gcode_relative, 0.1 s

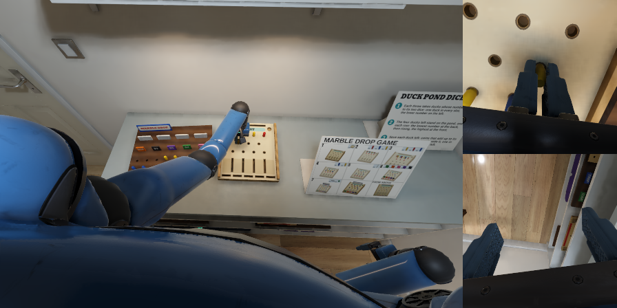R 234 -438 127, 0 0 -100, 82 58 0, 94. L 623 149 68, 0 0 -100, -26 96 0, 12. Base. Camera 91 19 877, 48 15 -87, 30 -95 0

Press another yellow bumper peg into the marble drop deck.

T2 G91 G1 X0.0 Y-0.1 Z-1.4 A0.0 B0.0 C0.0 S0.4
